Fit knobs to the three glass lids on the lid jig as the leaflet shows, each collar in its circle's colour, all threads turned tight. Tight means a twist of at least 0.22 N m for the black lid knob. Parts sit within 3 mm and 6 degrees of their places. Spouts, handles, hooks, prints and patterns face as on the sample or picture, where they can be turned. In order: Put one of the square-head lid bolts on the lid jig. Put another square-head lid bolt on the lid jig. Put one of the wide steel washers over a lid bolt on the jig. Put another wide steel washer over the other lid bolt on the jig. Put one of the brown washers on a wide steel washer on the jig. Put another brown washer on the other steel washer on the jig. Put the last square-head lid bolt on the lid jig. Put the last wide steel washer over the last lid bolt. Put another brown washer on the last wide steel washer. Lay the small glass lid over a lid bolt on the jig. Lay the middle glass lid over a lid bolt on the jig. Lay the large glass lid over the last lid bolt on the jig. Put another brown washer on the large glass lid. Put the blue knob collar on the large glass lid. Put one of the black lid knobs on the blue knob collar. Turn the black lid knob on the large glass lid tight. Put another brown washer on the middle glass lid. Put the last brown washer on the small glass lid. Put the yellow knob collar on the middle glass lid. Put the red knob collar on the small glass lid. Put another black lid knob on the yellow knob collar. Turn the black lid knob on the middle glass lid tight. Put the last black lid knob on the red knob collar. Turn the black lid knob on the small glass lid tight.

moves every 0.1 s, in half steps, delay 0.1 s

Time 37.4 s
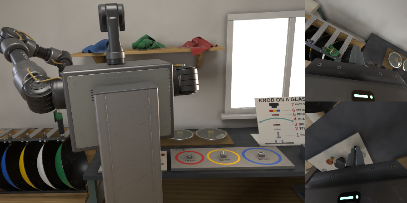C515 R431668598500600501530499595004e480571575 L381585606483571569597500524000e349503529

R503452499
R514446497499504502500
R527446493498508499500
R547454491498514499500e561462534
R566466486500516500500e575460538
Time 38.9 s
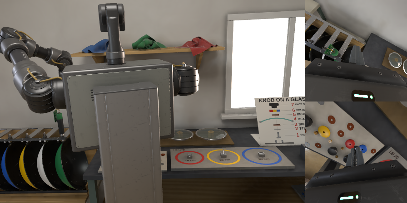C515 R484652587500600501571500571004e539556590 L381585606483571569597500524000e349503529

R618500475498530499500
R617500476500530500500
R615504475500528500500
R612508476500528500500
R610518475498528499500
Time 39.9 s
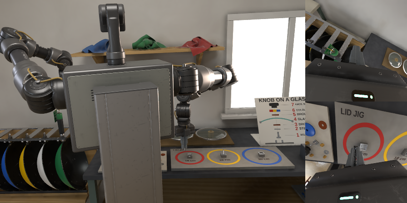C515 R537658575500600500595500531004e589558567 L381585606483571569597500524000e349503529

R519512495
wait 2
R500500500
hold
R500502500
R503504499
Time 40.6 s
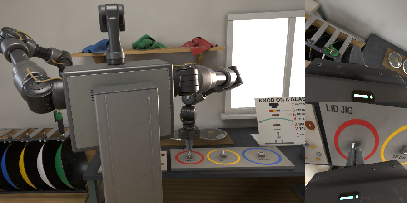C515 R542661574500600500596500527004e593560563 L381585606483571569597500524000e349503529

R503508499
R501510498
R498510499
R500510500
R500508500
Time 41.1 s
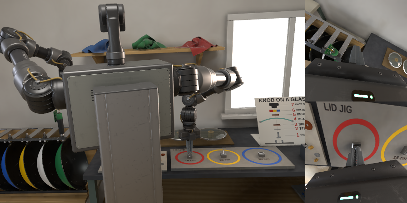C515 R542663574500600500596500527004e593561563 L381585606483571569597500524000e349503529

hold
hold
hold
R500500500500500500529
hold
hold
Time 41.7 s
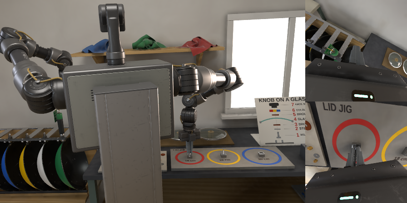C515 R542664574500600500596500527006e593561563 L381585606483571569597500524000e349503529

hold
hold
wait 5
R500496500
R500492500
R500486500
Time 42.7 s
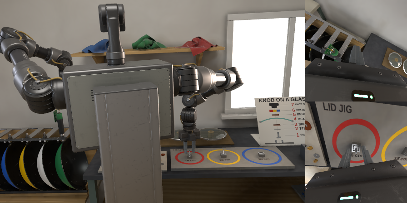C515 R542663574500600500596500527033e593561563 L381585606483571569597500524000e349503529

R500480500
R492474502
R479472504
R460476509
R441480514
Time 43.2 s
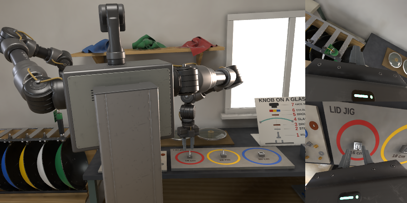C515 R540658575500600500596500527033e592559564 L381585606483570569597500524000e349503529

R420486520500502500500
R402492523e410498565
R391498526
R386500527500502500500
R383500528
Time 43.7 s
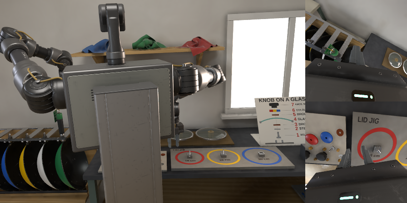C515 R518656580500600500597500526033e575559577 L381585606483571569597500524000e349503529

R386500527500502500500
R385498529
R385500529500502500500
R383500528
R383500528500502500500e384500515
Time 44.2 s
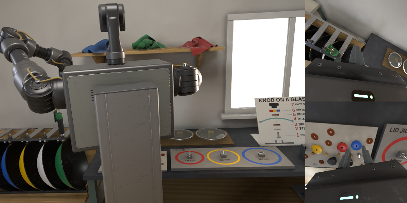C515 R489656588500600500597500524033e547561588 L381585606483571569597500524000e349503529

R383498528502502501500
R385498529
R388504528502502501500
R388510528500502500500
R396514526
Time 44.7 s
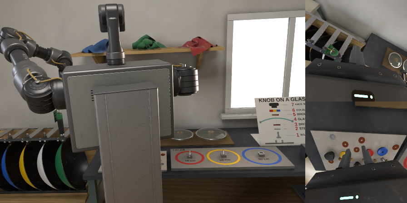C515 R460656595500600500597500522033e518562589 L381585606483571569597500524000e349503529

R411516521502502501500
R430516516
R449516511
R469512509
hold
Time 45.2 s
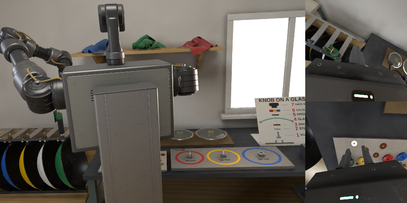C515 R442660599500600500598500521033e495565583 L381585606483571569597500524000e349503529

hold
hold
hold
hold
R499518497
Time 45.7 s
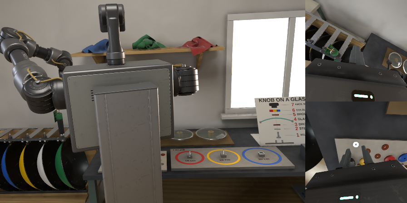C515 R441661600500600500598500521033e493566582 L381585606483571569597500524000e349503529

R498538496
R498552496
R500550500
R500538500
R500524500
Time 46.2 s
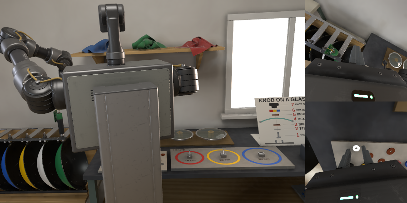C515 R440670599500600500598500521033e491571580 L381585606483571569597500524000e349503529

R500512500
hold
hold
hold
R501502498500500500484
hold
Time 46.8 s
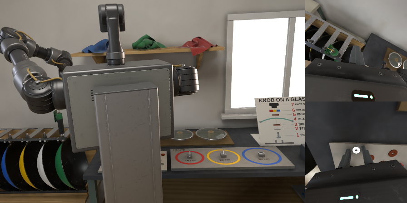C515 R440672600500600500598500521033e490573579 L381585606483571569597500524000e349503529

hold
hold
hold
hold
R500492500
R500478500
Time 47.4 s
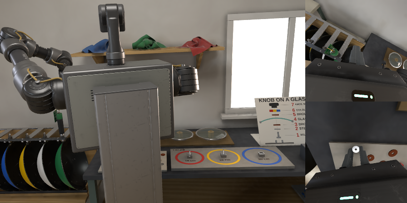C515 R440672599500600500598500521020e490573579 L381585606483571569597500524000e349503529

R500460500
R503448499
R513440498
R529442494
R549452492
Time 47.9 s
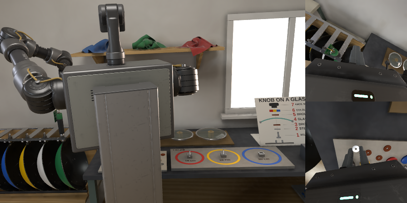C515 R442661599500600501598500521017e496565584 L381585606483571569597500524000e349503529

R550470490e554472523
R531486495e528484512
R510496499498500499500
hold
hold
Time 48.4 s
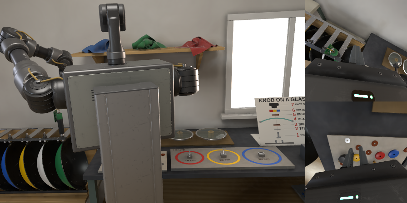C515 R450656598500600501598500521017e504562587 L381585606483570569597500524000e349503529

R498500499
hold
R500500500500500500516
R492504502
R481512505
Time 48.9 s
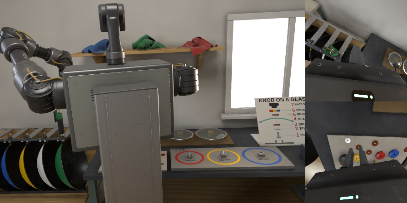C515 R449656598500600500598500521022e503562586 L381585606483571569597500524000e349503529

R473516507
R470516508
R471516506
R474516505
R482510503
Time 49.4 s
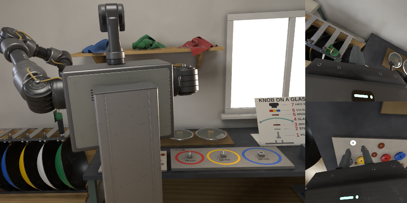C515 R443659599500600500598500521033e496564584 L381585606483571569597500524000e349503529

hold
R499500502
hold
hold
R502520501
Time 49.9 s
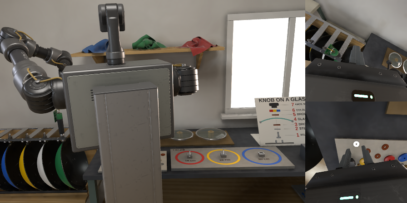C515 R441661600500600500598500521033e493565582 L381585606483571569597500524000e349503529

R502538501
R501550498
R500548500
R500538500
R500524500
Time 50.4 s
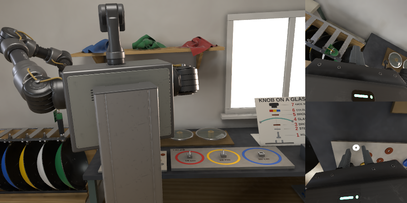C515 R441669600500600500598500521033e491571580 L381585606483571569597500524000e349503529

R500512500
hold
hold
hold
R501502498500500500484
hold
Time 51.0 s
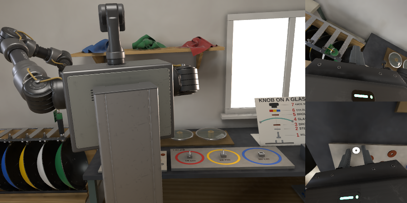C515 R441672600500600500598500521033e490573579 L381585606483570569597500524000e349503529

hold
hold
hold
hold
R500492500
R500478500
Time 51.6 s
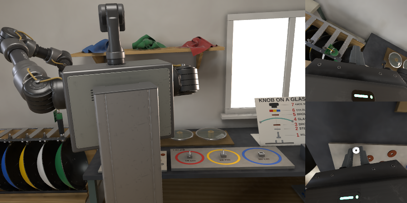C515 R441672600500600500598500521020e490573579 L381585606483571569597500524000e349503529

R500460500
R503450499
R513442498
R527442493
R550450490
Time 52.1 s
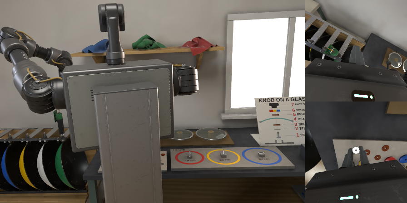C515 R443660599500600500598500521020e496565584 L380585606483571569597500524000e349503529

R568464487
R588480485
R604490483
R613496479e614488516
R614498477
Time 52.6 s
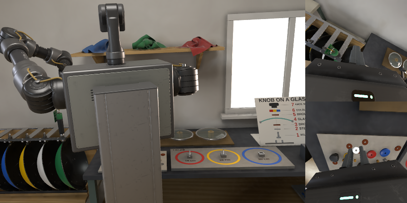C515 R462655596500600501598500521020e515562589 L381585606483571569597500524000e349503529

R614500477
R614502477
R616502478
R616500478
R617500479
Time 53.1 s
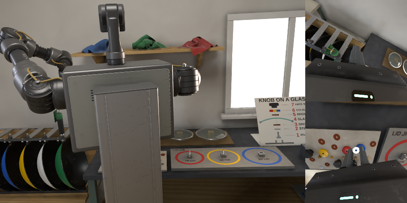C515 R491655591500600501598500521020e543560589 L381585606483571569597500524000e349503529

R615500480
R616500478
R614500477e604486455
R613500479
R613500479
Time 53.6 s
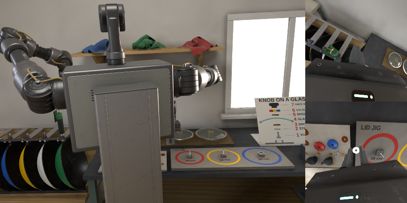C515 R519655585500600500598500521020e571559579 L381585606483571569597500524000e349503529

R616500478
R615500480
R616500478
R616500478
R616502478
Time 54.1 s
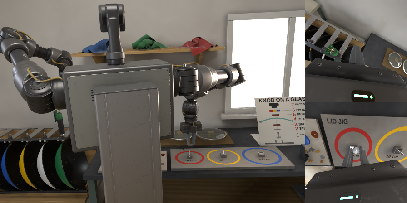C515 R548655580500600500598500521020e595556562 L381585606483571569597500524000e349503529

R615502480
R613506479
R610508479
R599510482
R582510484
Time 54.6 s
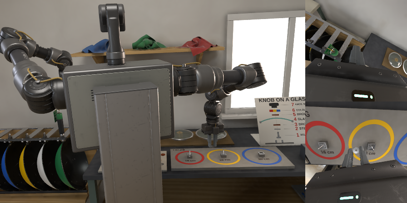C515 R576656574500600500598500521020e611554540 L381585606483571569597500524000e349503529

R563510488
R545508492
R523504497
hold
R500500500
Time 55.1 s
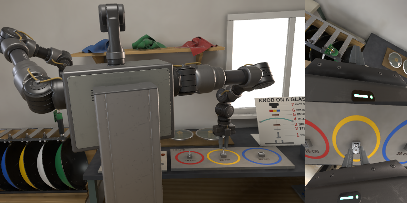C515 R588658572500600500598500521020e616553531 L381585606483571569597500524000e349503529

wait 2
R500502500
R499506497
R499510497
R499512497
R500512500
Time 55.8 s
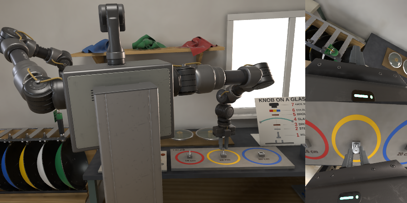C515 R588660572500600500598500521020e615553531 L381585606483571569597500524000e349503529

R500512500
R500512500
R500510500
R500510500
R500512500
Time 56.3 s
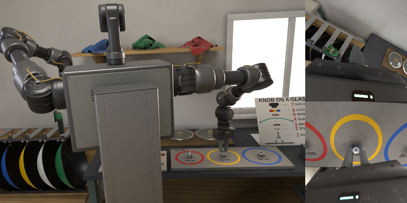C515 R588663572500600500598500521020e615554533 L381585606483571569597500524000e349503529

R500512500
R500512500
R498510499
R498512499
R500510500
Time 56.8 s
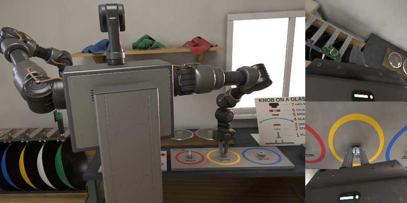C515 R588666572500600500598500521020e614555534 L381585606483571569597500524000e349503529

hold
hold
hold
R501500498500500500513
hold
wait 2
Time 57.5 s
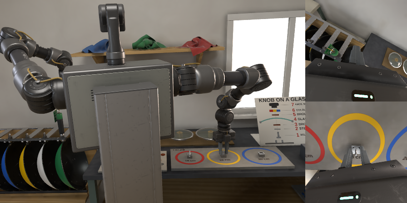C515 R588667572500600500598500521033e614555534 L381585606483571569597500524000e349503529

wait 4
R500496500
R500490500
R500480500
R498472499
R491466499
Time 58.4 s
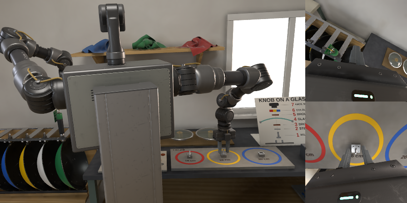C515 R588664572500600500598500521033e614555533 L381585606483571569597500524000e349503529

R478464498
R459468494
R439474494e491496523
R419482491e483498541
R402492488
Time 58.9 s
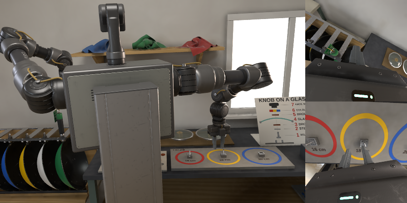C515 R579656571500600500598500521033e615553533 L381585606483570569597500524000e349503529

R387498486
R381500485
R381500485
R381500485
R381500485e411518598
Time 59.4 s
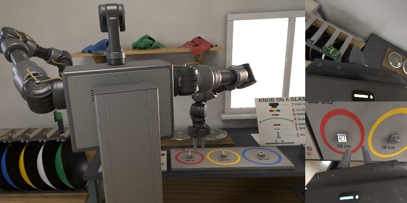C515 R551656568500600500598500521033e604556551 L381585606483571569597500524000e349503529

R379500484e396514601
R383498486e386516593
R381500485
R381500485
R381500485
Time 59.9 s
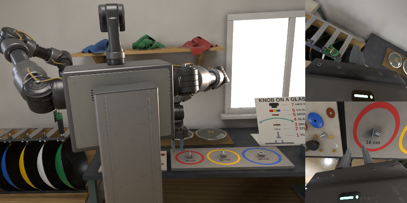C515 R522656564500600500598500521033e579561575 L381585606483571569597500524000e349503529

R381498485e360510556
R381500485e350492548
R381500485e347484537
R384500484
R381498485
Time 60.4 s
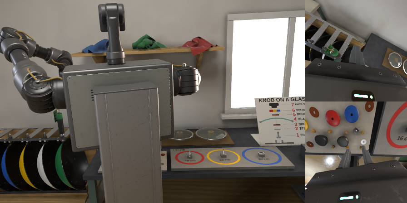C515 R492656561500600500598500521033e543562588 L381585606483571569597500524000e349503529

R384498484
R384500484e376490494
R381500485e371478486
R382504488e378482478
R383510486
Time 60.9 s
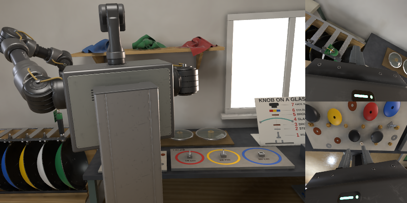C515 R460656557500600500598500521033e504560587 L381585606483571569597500524000e349503529

R393514485
R408516487
R431516491
R450516494
R467512497
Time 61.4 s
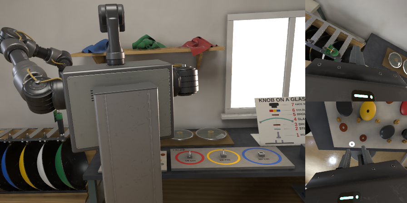C515 R440660554500600500598500521033e488563581 L381585606483571569597500524000e349503529

hold
hold
hold
hold
R500500500
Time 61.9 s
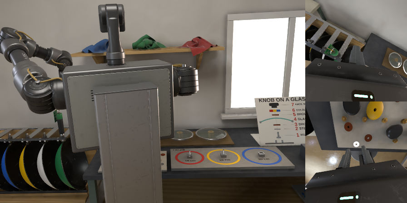C515 R437661554500600500598500521033e485564579 L381585606483571569597500524000e349503529

R500510500
R501528498
R501542498
R501550498
R500542500
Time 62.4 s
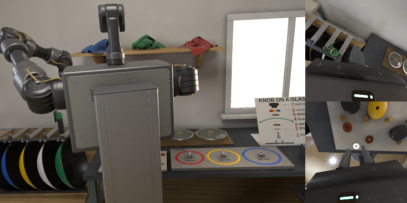C515 R437667554500600500598500521033e484567578 L381585606483571569597500524000e349503529

R500530500
R500516500
R501508498
hold
hold
R500502500500500500484
